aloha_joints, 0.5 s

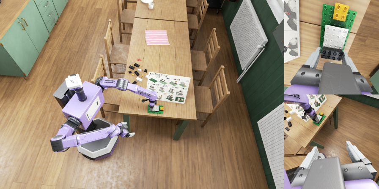R joints 158 37 42 106 -11 -53 -12, 505 -70 1091, 31 57 -76, 88 -48 0, 94. L joints 129 -9 -25 89 50 -57 2, 545 347 799, 0 -1 -100, 35 -94 1, 71. Torso joints 634. Base. Camera 772 -557 2431, -19 51 -84, 91 40 4
[2.246, -0.157, -0.438, 1.558, 0.864, -0.997, 0.030, 0.76, 2.751, 0.639, 0.735, 1.843, -0.197, -0.933, -0.204, 1.00, 0.634, 0.000, 0.000, 0.000]

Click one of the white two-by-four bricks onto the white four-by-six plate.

[2.398, -0.191, -0.492, 1.712, 0.889, -1.042, 0.057, 0.89, 2.752, 0.639, 0.734, 1.847, -0.200, -0.929, -0.204, 1.00, 0.635, 0.000, 0.000, 0.000]
